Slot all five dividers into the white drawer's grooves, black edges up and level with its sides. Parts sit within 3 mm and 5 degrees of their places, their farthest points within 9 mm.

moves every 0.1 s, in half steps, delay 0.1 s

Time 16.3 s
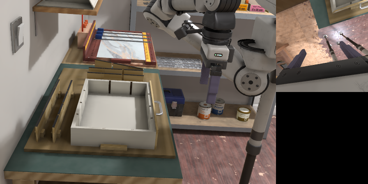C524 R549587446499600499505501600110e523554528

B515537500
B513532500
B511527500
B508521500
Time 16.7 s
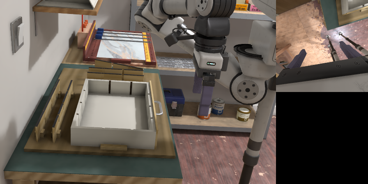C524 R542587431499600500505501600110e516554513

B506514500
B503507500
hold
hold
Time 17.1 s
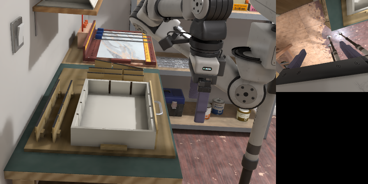C524 R539587425499600500505500600110e513554506

hold
hold
R496502506
R491502515
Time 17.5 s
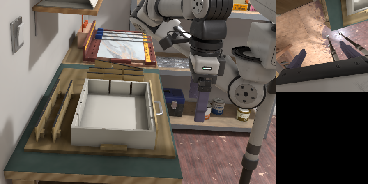C524 R539587425499600499505501600110e513554506

R479504535500502502500
R468506554500504504500
R454508579500506506500
R442510596499508508500e536530605
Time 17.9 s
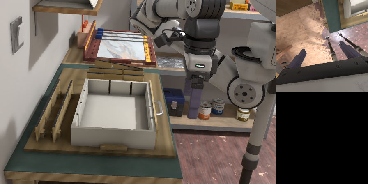C524 R536588431498600499506501600110e514558513

R434512607499508508500e565514623
R433512611501508508500e583506625
R433512613501508508500e595504618
R431512613499508508500e604502606
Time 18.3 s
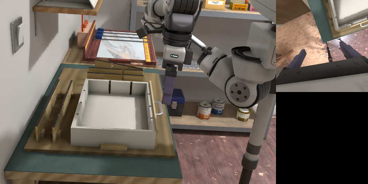C524 R523590452492600499511502599110e525562536

R429512615499508508500e601510592
R431512613499508510500e596514576
R431514613499508510500e588518561
R431512613499508510500e586510551
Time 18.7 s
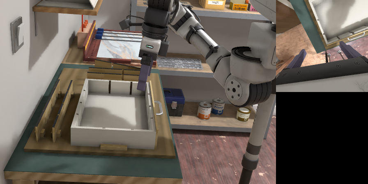C524 R510593475487599499516503599110e545565555

R431512615499508508500e577510540
R431512613499508508500e560520533
R431512609499508510500
R436512603499508510500
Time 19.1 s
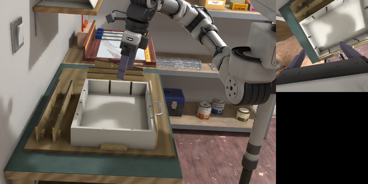C524 R497595498481598499522505598110e560568564

R445510588499508508500
R457508569500506506500
R471504542
R482502523
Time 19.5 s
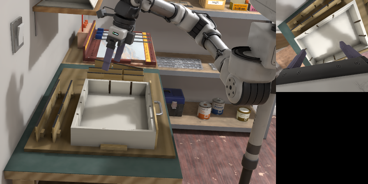C524 R486597517476597499526507596110e565574568

R493502510
hold
R500500500
hold
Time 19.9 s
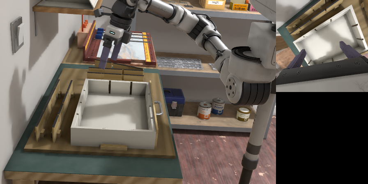C524 R484598520476597499526507596110e565575568

hold
R496500500500504500460
R490502499498510500460
R476510498496524496460
R464518499496536494500
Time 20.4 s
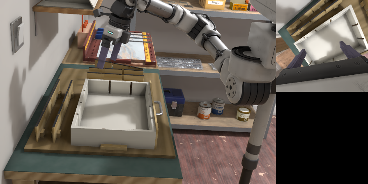C524 R483598520476597500531508595105e565575568

R448532498497552492460
R436544497495564490460
R426556498495574490460
R420564498497578490500
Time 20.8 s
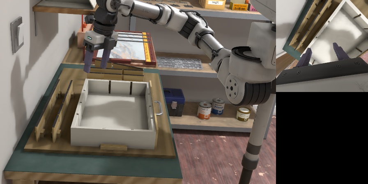C524 R472605519484599504565508576070e556572564

R420568498499578492500
R422568498501578492500
R430566499504570494500
R440562497504560496500
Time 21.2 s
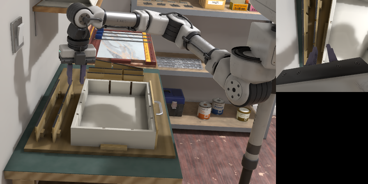C524 R456618519494599509595503531030e540573555

R456552499504544498500
R470540500502530500500
R484526501502516500500
R492516499
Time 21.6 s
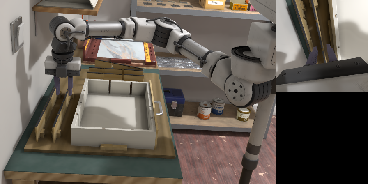C524 R447628519499599512600500503030e530576548

R498506500500502500500
hold
hold
hold
R500514502
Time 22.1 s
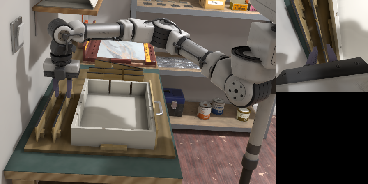C524 R447630519500599512600500502030e529577548

R502530504
R502560506
R501576508
R502572506498498500500
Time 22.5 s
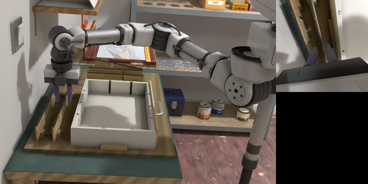C524 R447638520500599512600500502030e529580549

R502546504
R502522502
hold
hold
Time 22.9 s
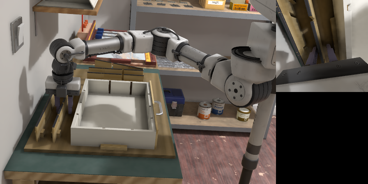C524 R447646521499599512600500502030e529585550

hold
R500500500500500500470
hold
hold
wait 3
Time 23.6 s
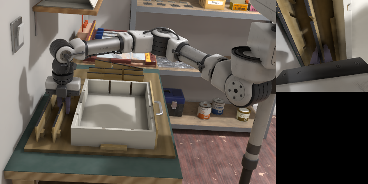C524 R447646521499599512600500502007e529585550

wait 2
R500494500
R500486500
R500466500
R500442500
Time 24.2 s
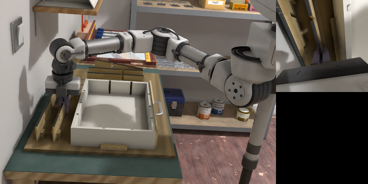C524 R447645521499599512600500502005e529585550

R500418500
R502406498
R512410499
R530430500
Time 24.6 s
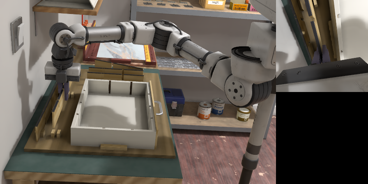C524 R448631521499599512600500502005e530578549

R556456502
R582478504
R606492504
R622500503e592498557
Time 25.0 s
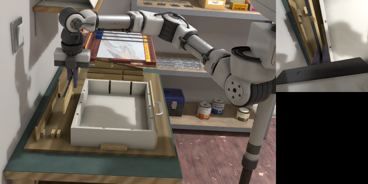C524 R458620521499599512600501503005e538572553

R632502504e600502556
R636502504
R630504504
R620512503
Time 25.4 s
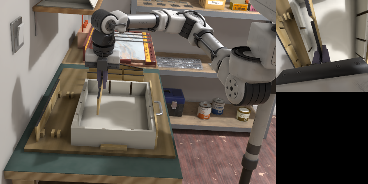C524 R483620521498599512600502503005e558571564

R598524504
R572540504498500498500
R544542501
R522534500
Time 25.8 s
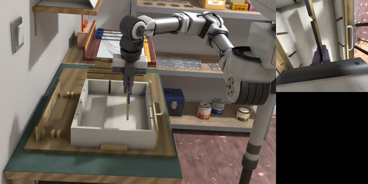C524 R503624522498599512600501503005e574573570

R508518501
R502508500
hold
hold
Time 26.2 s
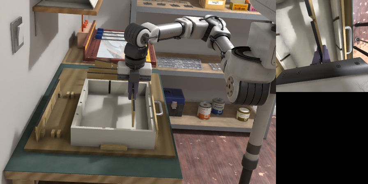C524 R506629522499599512600501503005e577576571

hold
R500504502500502500500
R500508502500502498500
R500512502
R498514500
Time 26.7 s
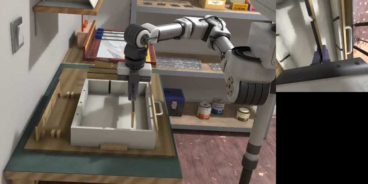C524 R506630522499599512600500502005e576576571

R500522500
R500528500
R500530500
R500524500
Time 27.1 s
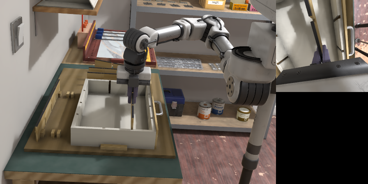C524 R506633522500599515600500502006e575576570

R500516502
R500510502
hold
hold
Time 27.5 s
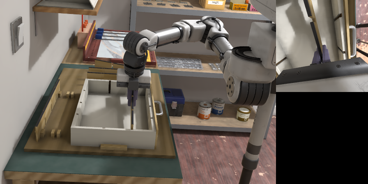C524 R506635522499599515600500502005e575577571

R500506502
R500502502
hold
hold
hold
R500502502492500499525
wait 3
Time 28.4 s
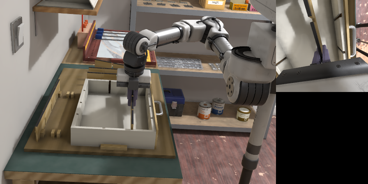C524 R506635522500599515600500502007e575577571

hold
hold
R500500502
R499502508
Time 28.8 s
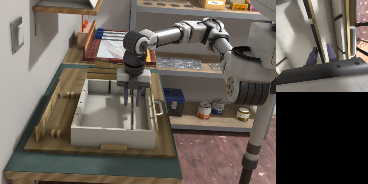C524 R506635522500599512600500502030e576578571

R498504522498500500500
R499506538496500500500
R498508558494500502500
R496512576492500501500
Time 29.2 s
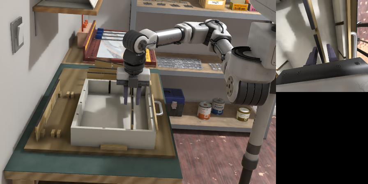C524 R506636528500600510600500502030e579580572

R497514588490500501500
R497514592490500499500
R497512586492500499500
R497510570494500500500
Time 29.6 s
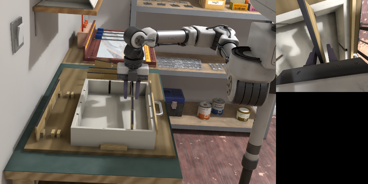C524 R505639545500600503600500502030e589585573

R498506550496500502500
R498504530
R499502516500500500500
hold
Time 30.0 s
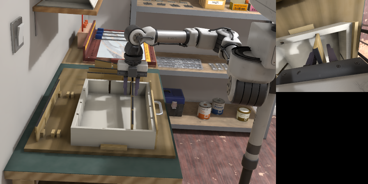C524 R505640554499600500600501502030e592588574

hold
hold
R500492500
R502480498
R502462498
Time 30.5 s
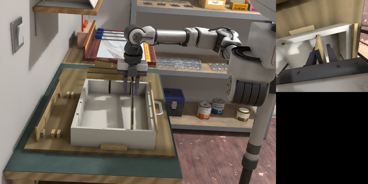C524 R505639555500600500600500502030e592587574

R502450498
R502456500
R502470500
R502486500
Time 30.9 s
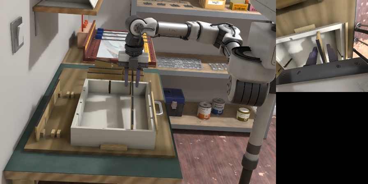C524 R506631554499600500600501502030e592583573

hold
hold
hold
R500500500500500500470
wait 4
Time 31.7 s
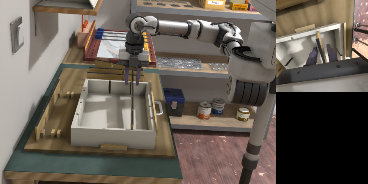C524 R506629554500600500600500502030e593582573

hold
hold
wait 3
R498500498
R498502496
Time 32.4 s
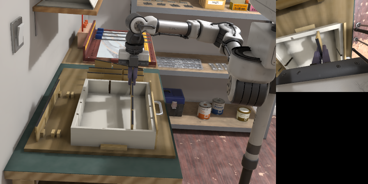C524 R506629554500600500600500502005e593582573

R498504496
R498510496
R498520498
R498532498
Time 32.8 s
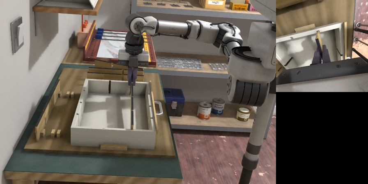C524 R506630554500600499600500502005e592583573

R500538498
R500538498
R500530496
R500518496
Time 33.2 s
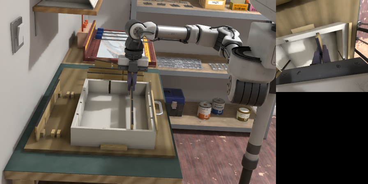C524 R505636554500600497600501502006e593586573

R500510496
hold
hold
hold
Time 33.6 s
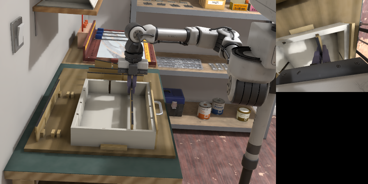C524 R505638554499600497600501502005e593587574

R498504496506500500525
hold
hold
hold
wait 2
